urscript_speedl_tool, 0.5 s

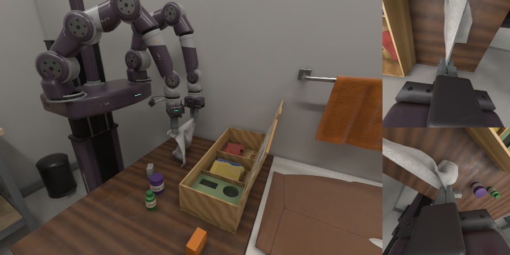R -76 343 738, 1 100 0, 31 0 -95, 5. L 16 355 893, 1 100 0, -86 1 50, 7. Base. Camera 532, 0 41 91, 100 1 0

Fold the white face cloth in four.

speedl(in_tool([0.055, 0.064, 0.055, 0.00, 0.01, 0.00]), a=5) # right
rq_move(244) # right
speedl(in_tool([0.000, -0.085, 0.053, 0.00, 0.00, 0.00]), a=5) # left
rq_move(245) # left
set_base([0.000, 0.000, 0.000])
